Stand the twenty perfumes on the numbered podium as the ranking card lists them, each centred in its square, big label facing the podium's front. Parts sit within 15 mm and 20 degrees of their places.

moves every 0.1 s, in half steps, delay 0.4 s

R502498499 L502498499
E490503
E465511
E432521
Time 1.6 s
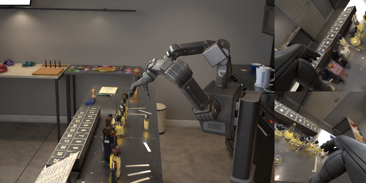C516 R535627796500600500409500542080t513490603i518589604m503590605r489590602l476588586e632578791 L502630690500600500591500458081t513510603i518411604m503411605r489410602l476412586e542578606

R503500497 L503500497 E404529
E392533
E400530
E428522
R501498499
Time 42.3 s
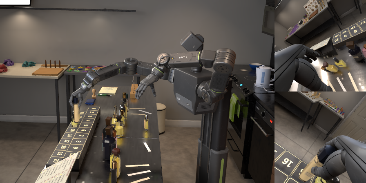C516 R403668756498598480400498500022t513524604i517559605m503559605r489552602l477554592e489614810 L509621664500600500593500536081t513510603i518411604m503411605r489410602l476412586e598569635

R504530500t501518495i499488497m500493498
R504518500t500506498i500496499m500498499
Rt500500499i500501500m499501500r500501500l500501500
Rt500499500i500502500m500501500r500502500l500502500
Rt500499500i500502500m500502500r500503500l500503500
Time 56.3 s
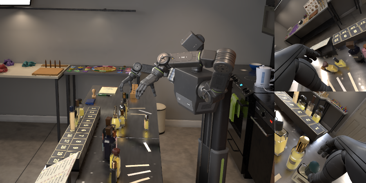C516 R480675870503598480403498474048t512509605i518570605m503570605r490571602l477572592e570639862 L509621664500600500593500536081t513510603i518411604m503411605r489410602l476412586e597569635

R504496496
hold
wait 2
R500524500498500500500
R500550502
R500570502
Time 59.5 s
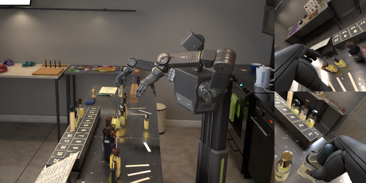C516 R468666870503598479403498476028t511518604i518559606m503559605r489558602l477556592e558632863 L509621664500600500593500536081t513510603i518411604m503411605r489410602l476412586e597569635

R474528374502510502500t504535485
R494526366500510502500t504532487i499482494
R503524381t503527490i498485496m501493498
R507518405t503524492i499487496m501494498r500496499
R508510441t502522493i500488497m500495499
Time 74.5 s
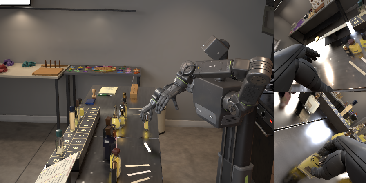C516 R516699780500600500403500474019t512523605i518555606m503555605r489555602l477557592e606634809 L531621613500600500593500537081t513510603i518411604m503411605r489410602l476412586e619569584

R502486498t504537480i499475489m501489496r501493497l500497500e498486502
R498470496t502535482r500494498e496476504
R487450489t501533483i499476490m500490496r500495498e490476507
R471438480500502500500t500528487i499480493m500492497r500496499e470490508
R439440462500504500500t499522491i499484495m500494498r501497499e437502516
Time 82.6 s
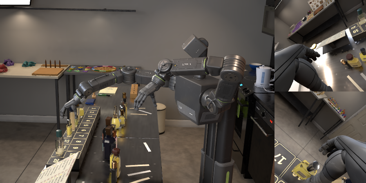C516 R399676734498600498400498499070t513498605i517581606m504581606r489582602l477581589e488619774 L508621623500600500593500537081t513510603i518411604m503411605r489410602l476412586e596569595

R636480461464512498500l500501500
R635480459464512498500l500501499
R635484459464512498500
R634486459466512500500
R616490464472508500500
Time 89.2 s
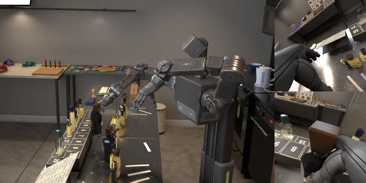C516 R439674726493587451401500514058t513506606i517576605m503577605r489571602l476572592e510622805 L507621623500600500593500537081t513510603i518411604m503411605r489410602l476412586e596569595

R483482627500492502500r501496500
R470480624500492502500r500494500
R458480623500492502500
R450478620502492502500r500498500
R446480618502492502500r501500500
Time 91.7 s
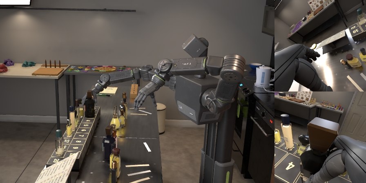C516 R421678798498586449400498500078t512496605i518586605m503587606r489581603l476581589e517625811 L508621623500600500593500537081t513510603i518411604m503411605r489410602l476412586e596569595

R502496498
hold
hold
R504470498
R504440498
R504404500
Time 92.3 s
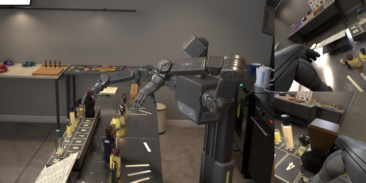C516 R421677798498586450400498500080t512491604i518588604m503588605r490589603l477584588e517625811 L508621623500600500593500537081t513510603i518411604m503411605r489410602l476412586e596569595

R504380500t500503501i500494501m500498500r500498500l499497502
R508368505t500508501i500489501m500492500r500493500l499495503
R513372517t500512501i500488501m500488500r500489500
R522408551500504500500t500510500i500496500m500489500r500489500l500496502
R528450586502510500500t500502500i500497500m500495500r500496500l500498501
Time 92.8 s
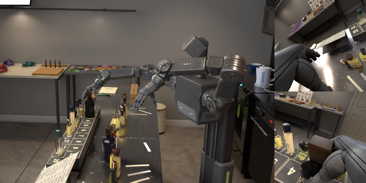C516 R421667798498586450400498500080t512491604i518587605m503588605r490589603l477584588e518624812 L508621623500600500593500537081t513510603i518411604m503411605r489410602l476412586e596569595

R528492612502514498500t500502500m500498500r500497500
R526516622502514498500t500511500i500494500m500497500
R534528620502514498500t500499500i500499500m500499500r500499500
R550534613502516500500t500504500i500497500m500498500r500499500
R575536599502516500500t500496499i500502500m500501500
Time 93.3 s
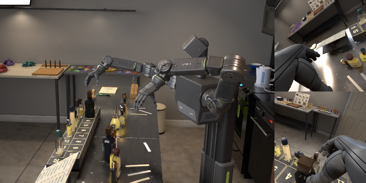C516 R424647808496587450400498504060t513503605i517575606m503575605r490577603l476577591e520621813 L508621623500600500593500537081t513510603i518411604m503411605r489410602l476412586e596569595

R596534584502516500500
R613532568502516500500e609534545
R620532560502516498500e615540538
R622534556502516498500
R620536554502516498500
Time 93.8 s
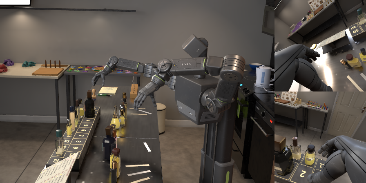C516 R436654834491587451401499516055t513506605i517573606m503574605r490575603l476577591e528623817 L507621623500600500593500537081t513510603i518411604m503411605r489410602l476412586e596569595

R620536554502514498500
R618532552502514498500
R603526545
R581520535500506500500
R550512521
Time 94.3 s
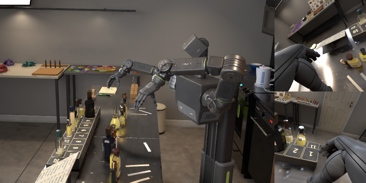C516 R458661846487588454404499527057t512504604i517574606m503574605r490575603l477576591e548630822 L508621623500600500593500537081t513510603i518411604m503411605r489410602l476412586e596569595

hold
hold
hold
hold
hold
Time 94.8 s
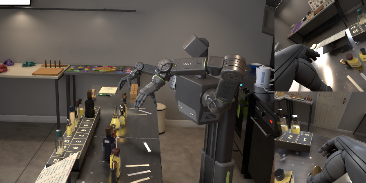C516 R476666854484588455405499533057t512504604i517574606m503574605r490575603l476576591e564634823 L508621623500600500593500537081t513510603i518411604m503411605r489410602l476412586e596569595

hold
R502522500
R502546500
R502572500
R504582500
R504582500
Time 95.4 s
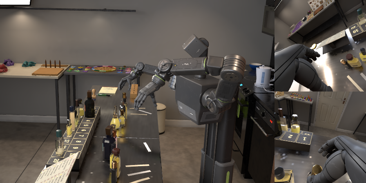C516 R476666854484588455405500533057t512504604i517574606m503574605r490575603l477576591e564634823 L508621623500600500593500537081t513510603i518411604m503411605r489410602l476412586e596569595

R504574500
R502560500
R502546498t500504500i500499500m500497500r500498500l500497500
R502532498t500509500i500493500m500492500r500492500l500492500
R502522498t500511500i500489500m500489500r500489500l500489500
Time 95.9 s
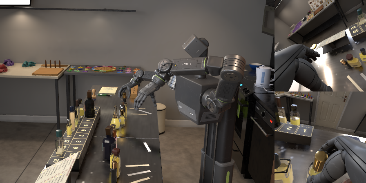C516 R476682854484588455405500532057t512504604i517574606m503574605r490575603l476576591e564639822 L508621623500600500593500537081t513510603i518411604m503411605r489410602l476412586e596569595

Rt500505500i500490500m500495500r500494500l500495500
Rt500503500i500495500m500495500r500495500l500496500
Rt501510499i500496499m500497499r500495500l500496500
Rt503532490i500485496m500491497
Rt506548476i499475491m501486495
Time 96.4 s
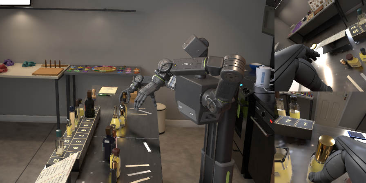C516 R476691854484588455405500532040t513513604i517565606m503565606r490566603l477566592e562643821 L508621623500600500593500537081t513510603i518411604m503411605r489410602l476412586e596569595

Rt505544479
Rt503539482i500475492m501483495r500492498l500497500
Rt501532488i501479495m501486497r500493498
R502486498t500524493i500484497m501489498r500495499l500497500
R502470498t499517496i499489498m500492499r500498500
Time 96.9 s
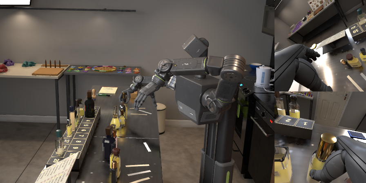C516 R476691854484588455405500533034t514518604i517564605m503565605r490561603l477562592e562643821 L508621623500600500593500537081t513510603i518411604m503411605r489410602l476412586e596569595

R504446500t499512498i499492499m500493499r500499500
R504434498t499509498i499494499m500494499
R504444498t499507499i499495499m500495499
Rt499506499i500496499r501500500
R502486500500500500500t500506499
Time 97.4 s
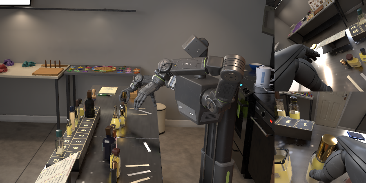C516 R476689854485588455405500533036t513516604i518563605m503565606r489559602l476559592e562642821 L507621624500600500593500537081t513510603i518411604m503411605r489410602l476412586e596569595

Rt501511498i500495499m501494498
Rt501516497i499494499
Rt502520496i499491499m500493498r500499500
Rt502522495i499490498m500492498
R490496499i500489498m500491498r500498499
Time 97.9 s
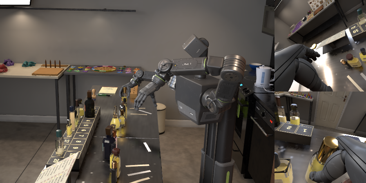C516 R476681854485588455405500533037t512513604i518562605m503564606r490559602l476559592e564639822 L508621623500600500593500537081t513510603i518411604m503411605r489410602l476412586e596569595

R462494499t502519496i500490498
R426490501t501517496i500491498m501492498r500499500
R394488501500502500500t501515497i499492498m501493498
R377486494502504500500t501513498i499494499m500494499
R370486481502506500500t501512498
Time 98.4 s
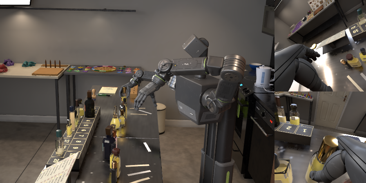C516 R475681855485588455405500533036t512515604i518562605m503564606r490559602l476559592e563639822 L508621623500600500593500537081t513510603i518411604m503411605r489410602l476412586e596569595

R389482455504506500500
R418480421504506500500
R452480391502506500500t500512498
R479480371502506500500
R493480364e551508511
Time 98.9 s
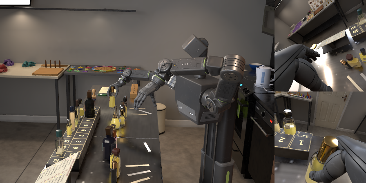C516 R451680853485588455406501534036t513514604i517563605m503564606r489559602l476559592e541634821 L507621624500600500593500537081t513510603i518411604m503411605r489410602l476412586e596569595

R498480360500504502500t500511498i500494499m501494498
R498482360500504502500
R498484360500504500500
R498484360500504500500t501514498
R500484360500504500500t501517497i500492499m500493498
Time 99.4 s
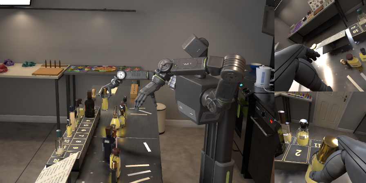C516 R442677830484589458407501538036t512514604i517563605m503564606r489559602l476559592e543632821 L508621623500600500593500537081t513510603i518411604m503411605r489410602l476412586e596569595

R500484360500504500500e476494496
R501486362498504498500
R497488362498504498500t501515497
R493490362500506500500t501513498i499494499
R485492365t500512498m500494498
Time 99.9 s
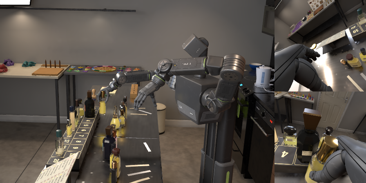C516 R441674800482590459409500541036t512514604i518562605m503564606r489559602l476559592e545630822 L508621623500600500593500537081t513510603i518411604m503411605r489410602l476412586e596569595

R473492368500504500500t500511498i499495499
R459492370500504498500i500495499
R447492375500504498500m501494499
R438492380500504500500t501515498i500494499
R434492382500506500500t501517497i500492499m501493499e390464413
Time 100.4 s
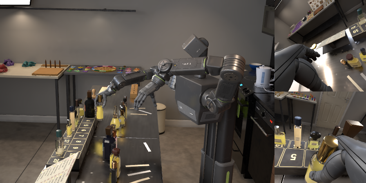C516 R439672770481590460410501544036t512514604i517562606m503564605r489559602l476559592e534627819 L508621623500600500593500537081t513510603i518411604m503411605r489410602l476412586e596569595

R432492382m500493498
R432490382500506500500t501514498i500493499
R432490382t500511498i499495499m500494498
R432490382502506502500t500509499i499496499m501495499
R430490385t500507499i500497499
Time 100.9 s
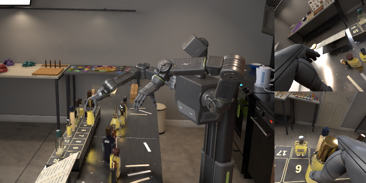C516 R426672744481590461412502547036t512515604i518562606m503564606r489559602l476559592e510621806 L507621623500600500593500537081t513510603i518411604m503411605r489410602l476412586e596569595

R430490385500506502500r501500500e437494364
R432498386500504500500t500511498i500495499m500494498
R432510388500504500500t501515497i499494499m500493498
R441528402t501517497i499492499r500499500
R455546423t501518497
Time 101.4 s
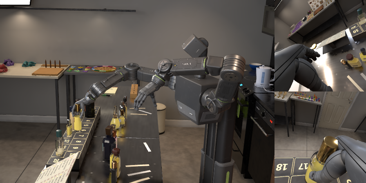C516 R410671719480591463414502550037t512514605i518563605m503564606r489559602l476559592e491617782 L508621623500600500593500537081t513510603i518411604m503411605r489410602l476412586e596569595

R471554452
R484552475t501515497
R491544493t500512498i500494499m500494498
R498532502t500510498i500495499
R500522502t500505499i500498499m500497499
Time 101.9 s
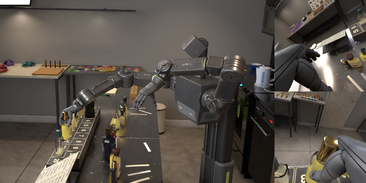C516 R397676697480591463415503552036t512515605i517562605m503564606r490559603l476559592e483621753 L508621623500600500593500537081t513510603i518411604m503411605r489410602l476412586e596569595

R502512502t500501500i499500500m501500500r500501500
Rt501500500i500501500m500501500l500501500
Rt500499500i500502500m500502500r500502500l500502500
Rt499499500i500502500m500503500r500503500l500503500
R502500504t499498500i500503500m500503500r500503500l500504500
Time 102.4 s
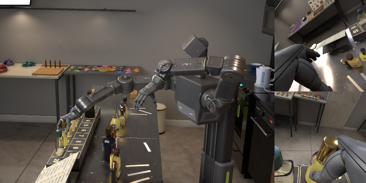C516 R395685694480591463415502552037t512513604i517563605m503564605r490559603l476559592e483628745 L508621623500600500593500537081t513510603i518411604m503411605r489410602l476412586e596569595

Rt499492500i500508500m500507500r500512500l500513500
Rt500493500l501511500
Rt500496500l501507500
Rm500501500
R504498504t500501500l500502500
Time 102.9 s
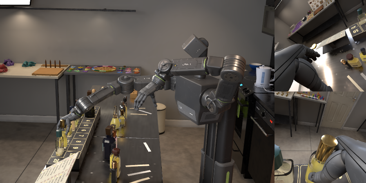C516 R395686694480591463415502552044t513510605i517566605m503568605r490563603l476563592e483628745 L508621623500600500593500537081t513510603i518411604m503411605r489410602l476412586e596569595

hold
hold
R502498504
hold
hold
R504472502
